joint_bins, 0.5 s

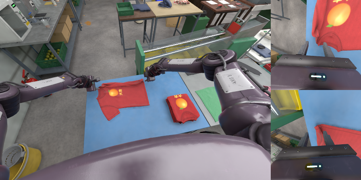R joints 79 32 -121 62 -24 -2 35, 676 -229 100, 48 16 -86, -88 1 -48, 50. L joints 80 26 -125 59 -19 3 39, 683 180 96, 47 -25 -85, -87 2 -49, 50. Torso joints 874. Base. Camera 126 -16 773, 54 -12 -83, -22 -98 0

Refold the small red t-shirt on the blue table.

141 131 132 162 82 111 154 117 142 127 136 149 72 117 132 117 128 128 128 128
